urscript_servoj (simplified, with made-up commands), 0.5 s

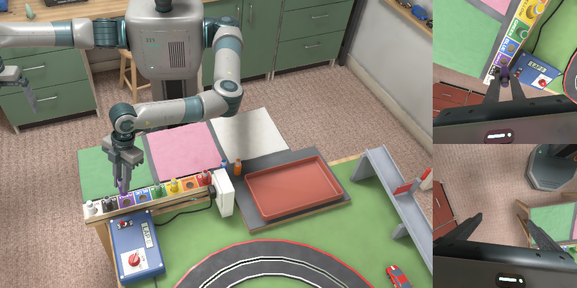R joints 124 77 -96 110 -73 113 -145, 449 -502 232, 0 0 -100, 0 100 0, 128. L joints 93 1 -80 70 82 -88 31, 701 -127 126, 20 -16 -97, 61 79 -1, 25. Torso joints 558. Camera 1424 136 1130, -66 4 -75, 4 100 1
right: servoj([2.1617, 1.3497, -1.6726, 1.9115, -1.2795, 1.9705, -2.5280])
right: rq_move(0)
left: servoj([1.6250, 0.0185, -1.3908, 1.2241, 1.4278, -1.5301, 0.5439])
left: rq_move(206)
set_torso([0.558])

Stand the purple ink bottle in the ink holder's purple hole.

right: servoj([2.1600, 1.3515, -1.6735, 1.9133, -1.2807, 1.9683, -2.5284])
left: servoj([1.5684, 0.0273, -1.4334, 1.2469, 1.3897, -1.4700, 0.5602])
left: rq_move(213)
set_torso([0.559])
